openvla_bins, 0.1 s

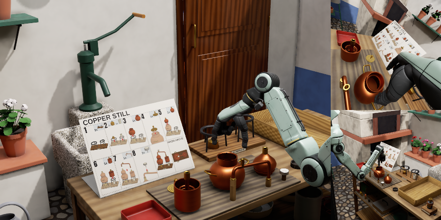R 235 118 1657, 2 95 31, -94 -8 32, 62, tips 19 0 149, 20 111 150, 8 53 90, -13 48 80. Base. Camera 1706, -3 -94 -34

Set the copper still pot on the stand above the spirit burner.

127 133 127 129 126 127 138 128 128 128 128 128 128 128 128 128 128 128 128 128 128 128
